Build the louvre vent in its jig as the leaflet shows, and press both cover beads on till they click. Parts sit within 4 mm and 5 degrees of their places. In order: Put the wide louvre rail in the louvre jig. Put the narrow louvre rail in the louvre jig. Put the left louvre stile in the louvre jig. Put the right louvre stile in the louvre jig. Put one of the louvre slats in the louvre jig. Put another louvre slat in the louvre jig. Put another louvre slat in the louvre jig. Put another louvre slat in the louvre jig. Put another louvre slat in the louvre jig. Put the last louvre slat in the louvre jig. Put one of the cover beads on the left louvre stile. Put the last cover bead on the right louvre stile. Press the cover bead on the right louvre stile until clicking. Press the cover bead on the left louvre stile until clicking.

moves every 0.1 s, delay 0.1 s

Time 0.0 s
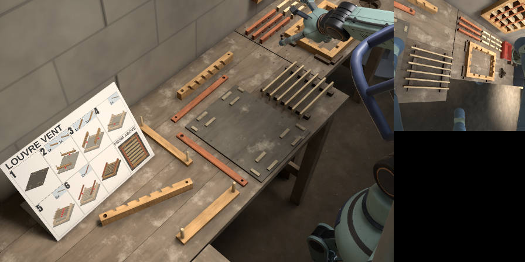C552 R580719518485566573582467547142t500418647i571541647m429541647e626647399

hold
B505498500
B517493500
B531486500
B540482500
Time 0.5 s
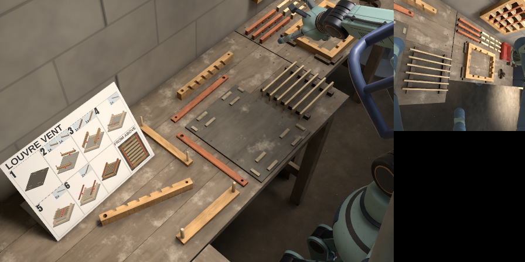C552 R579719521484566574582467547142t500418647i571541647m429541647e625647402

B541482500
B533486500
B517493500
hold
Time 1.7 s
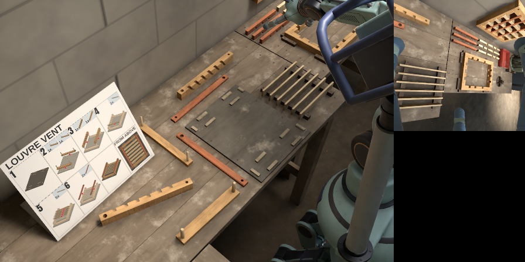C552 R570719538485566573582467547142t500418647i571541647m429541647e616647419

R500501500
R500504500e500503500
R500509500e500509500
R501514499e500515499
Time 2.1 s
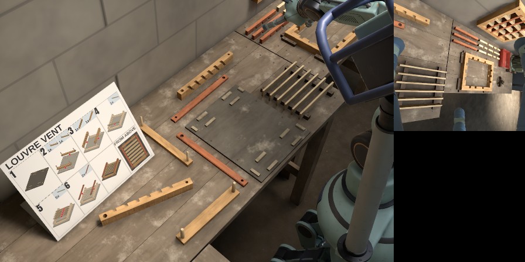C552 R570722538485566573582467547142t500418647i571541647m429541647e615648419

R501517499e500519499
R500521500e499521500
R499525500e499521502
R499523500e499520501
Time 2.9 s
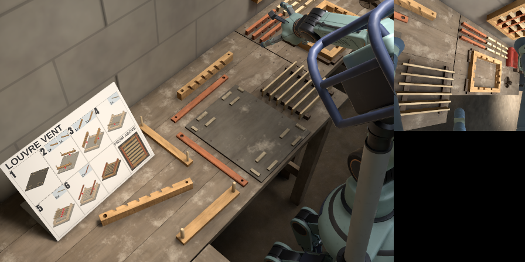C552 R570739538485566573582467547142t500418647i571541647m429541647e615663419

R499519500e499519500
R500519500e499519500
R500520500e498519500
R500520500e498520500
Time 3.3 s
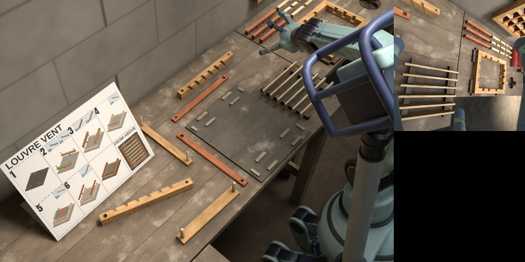C552 R570748538485566573582467547142t500418647i571541647m429541647e614672419

R500520500e498520500
R500520500e498520500
R499519501e498520499
R499519500e497521499
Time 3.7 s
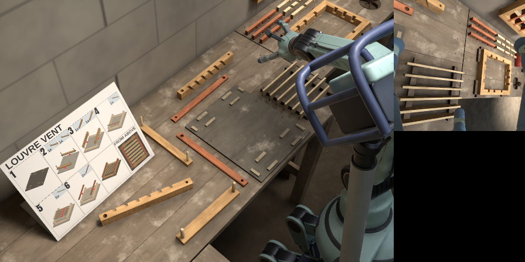C552 R570757538485566573582467547142t500418647i571541647m429541647e614681419

R500521500e497522498
R501520500e497523498
R500520500e497523498
R500519500e497522497
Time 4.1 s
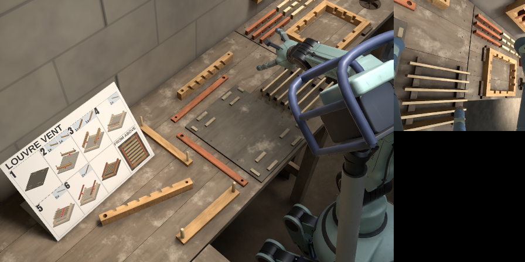C552 R570767538485566573582467547142t500418647i571541647m429541647e612693418

R500517500e497522496
R500513500e497522495
R501509499e498516496
Re500506497
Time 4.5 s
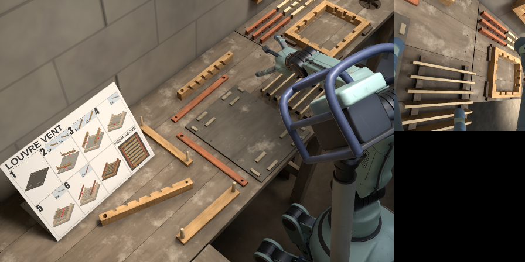C552 R570773538485566573582467547142t500418647i571541647m429541647e611700417

hold
hold
hold
hold
R496500492498499499500t500504500i496498500m504498500
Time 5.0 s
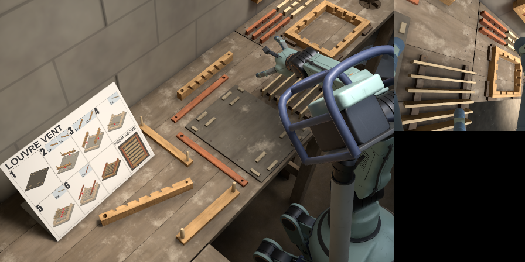C552 R570773538485566573582467547142t500418647i571541647m429541647e611702416

R490500482495497497500t500512500i490494500m510494500
R485499472489494495500i490494500m510494500
R480499464482491495500t500509499i491495499m509495499
R476499458477488495500t500506500i491495500m509495500
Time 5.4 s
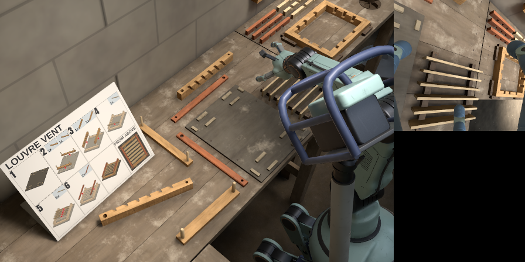C552 R566773530485573567578468553127t500429647i562535647m438535647e614702414

R475499456476485497500t500506500i490495500m510495500
R475499455480483498500t500506500i490494500m510494500
R475500455486482499500t500507500i490494500m510494500
R475500454493482499500t500507500i490494500m510494500
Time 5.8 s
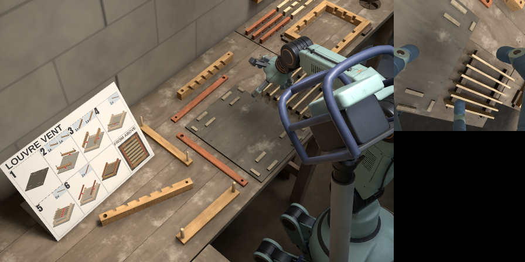C552 R556773511479590537563483576104t500437647i550529647m450529647e616701415

R475500453498482498500t500508500i491495500m509495500
R476500453499481498500t500508500i496498500m504498500
R476500454500481499500t500509500i496498500m504498500
R476501454500480499500t500509500
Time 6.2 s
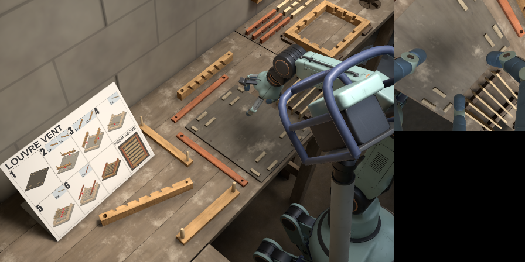C552 R545773490473593526540486591082t500446647i540523647m460523647e625702414

R475501454501480499500t500502500i494496499m506496499
R475502454501480499500t500514497i479488494m521488494
R475502453501480499500t500506499i493496499m507496499
R476503454501480499500t500501500i506504501m494504501
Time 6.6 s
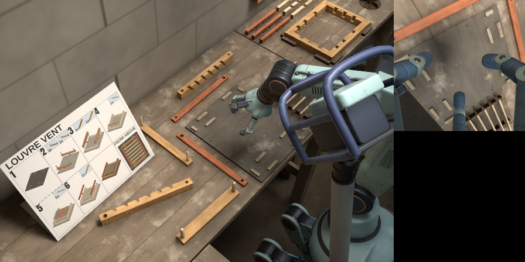C552 R534773469469593519511483598063t500456646i532518645m468518645e633702422

R475505454501480500500
R475507454501480500500
R476508454501480500500
R476511454501481500500
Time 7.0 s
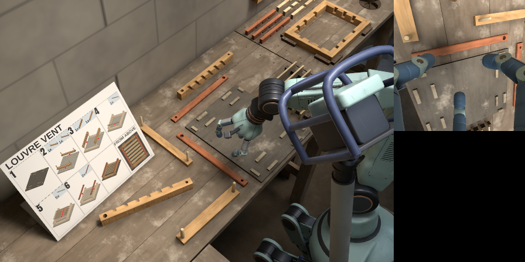C552 R523775447465593511478480596070t500457646i537522646m463522646e630703434

R476514455501482500500
R476519457501483496500
R477523459502484491500
R477529462501485485500
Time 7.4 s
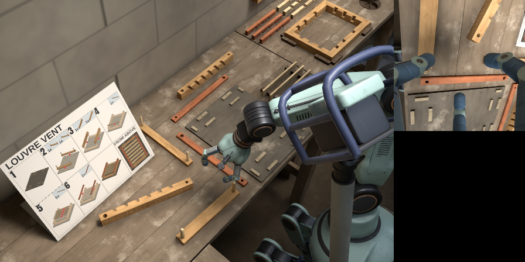C552 R514781429466594505456479587071t500457646i537522646m463522646e620702438

R479534467500487480500
R484540475499489481500
R490541483498490484500
R495533492498493490500
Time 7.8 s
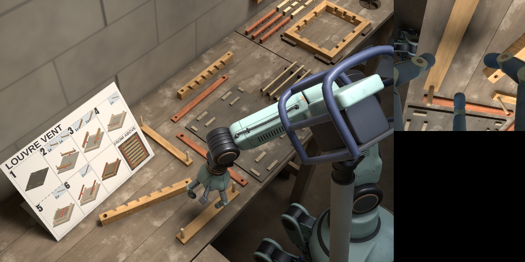C552 R506796415491600502436493576071t500457646i537522646m463522646e592706433

R498523498498496496500
R500511500
R500504500
hold
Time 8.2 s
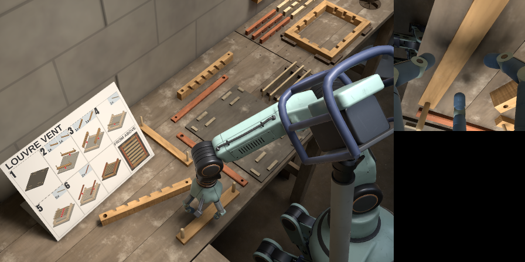C552 R505806413501600500430501571071t500457646i537522646m463522646e583709432

hold
R502506502
R503512503501500500500
R502512502
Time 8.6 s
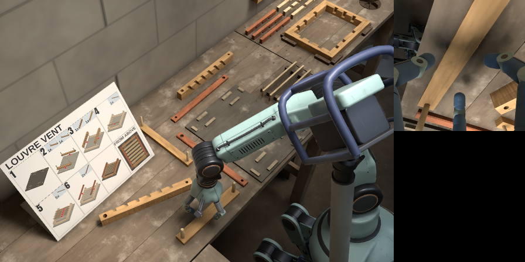C552 R506809413501600500430501571071t500457646i537522646m463522646e582709432

R501510501
R500510500
R500510500
R500508500
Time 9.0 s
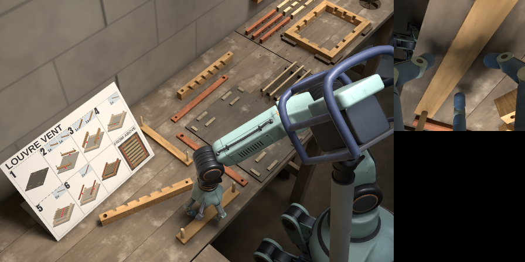C552 R506813413501600500430500571071t500457646i537522646m463522646e581710431

R500505500
R500502500
R500501500
hold
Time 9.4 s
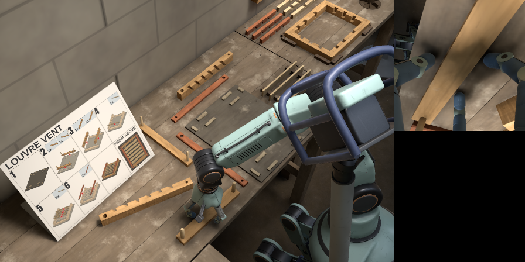C552 R506815413501600500430500571071t500457646i537522646m463522646e580710431

hold
Rt500505500i495497500m505497500
Rt500511500i490494500m510494500
Rt500511500i490494500m510494500
Rt500511500i490494500m510494500
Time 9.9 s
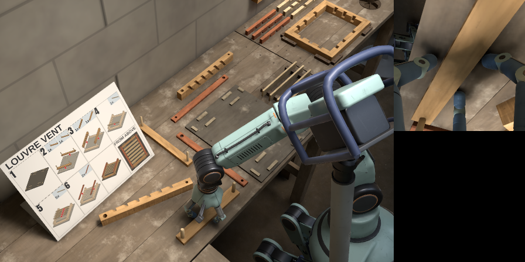C552 R506815413501600500430500571061t500462646i533520646m467520646e580710431

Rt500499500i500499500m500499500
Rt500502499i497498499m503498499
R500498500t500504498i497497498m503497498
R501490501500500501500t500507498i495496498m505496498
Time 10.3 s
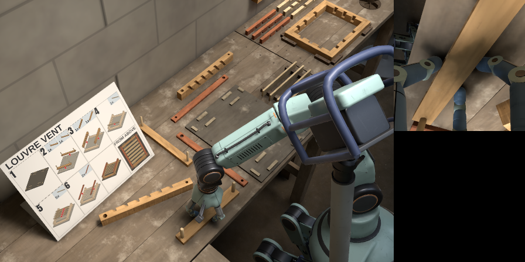C552 R506815413501600500430500571048t500467646i527516646m473516646e580710431

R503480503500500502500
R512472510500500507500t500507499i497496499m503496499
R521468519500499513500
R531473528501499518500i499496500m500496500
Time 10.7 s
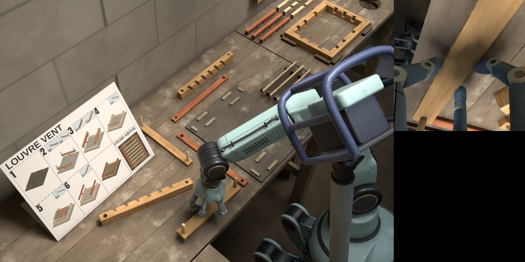C552 R508808416495600500430497571044t500467646i524516645m476516645e588707433

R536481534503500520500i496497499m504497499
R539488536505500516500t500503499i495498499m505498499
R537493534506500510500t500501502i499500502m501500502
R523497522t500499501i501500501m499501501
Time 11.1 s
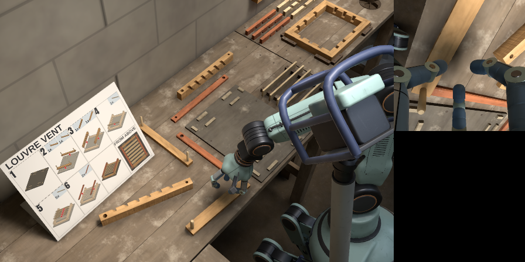C552 R522798430469595503433475570033t500474645i521512645m479512645e620702437

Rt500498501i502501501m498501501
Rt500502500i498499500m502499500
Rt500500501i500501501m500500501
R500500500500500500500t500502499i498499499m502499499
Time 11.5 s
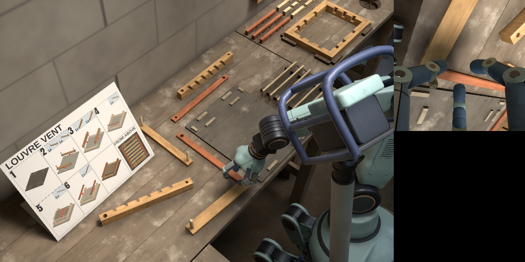C552 R528797435465593506434471569034t500474646i521512646m478512646e629703435

Rt500501500i501501500m500500501
hold
R498499498500500499500t500491501i509505501m491505501
R493497493500501497500t500483500i515508501m485509500
R485496485499501493500
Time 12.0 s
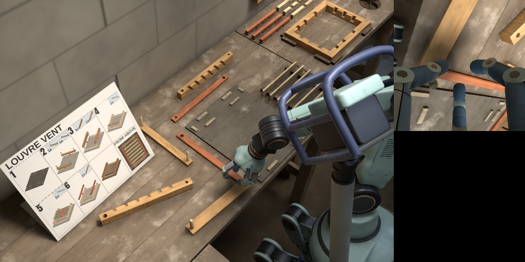C552 R528797435465594506434471569037t500474647i523513646m477513647e629703436

R476498476498502486500i508505500
R470504472497504481500
R472516474497504480500
R479524480498504482500
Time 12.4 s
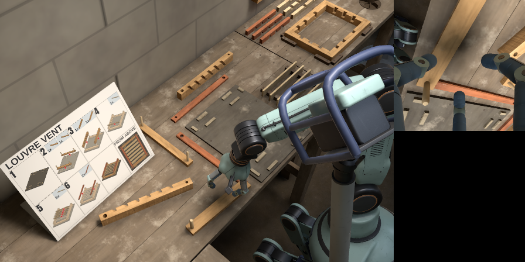C552 R519797426485599505433486572066t500459646i535520647m464521647e608703436

R489523489499502489500
R496518496499501495500
R500509500
R500503501500500500500
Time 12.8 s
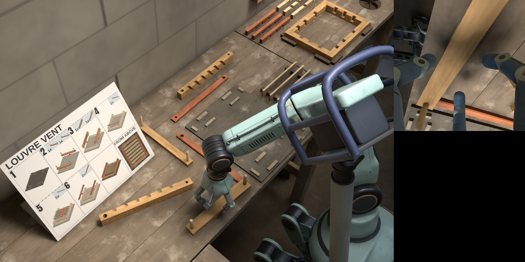C552 R513807420504600504434500575067t500459646i536521647m464521647e589707433

hold
hold
R500501499
R501503498500500499500
R501506499
